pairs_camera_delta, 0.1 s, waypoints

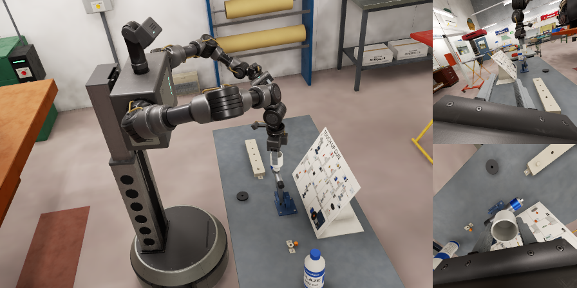R 237 52 1532, 12 79 60, 30 -61 73, 48. L 261 -273 1952, 24 56 -79, -79 59 18, 41. Base. Camera 1967, -12 -79 -61

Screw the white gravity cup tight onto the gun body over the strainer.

R: position x=+1 y=+0 z=+1 rotation rx=+1.4 ry=+9.0 rz=+7.0 grip=-6 | L: position x=+1 y=+0 z=+0 rotation rx=+0.1 ry=-0.1 rz=+0.4 | base forward=+0 left=+0 turn_left=+0.0
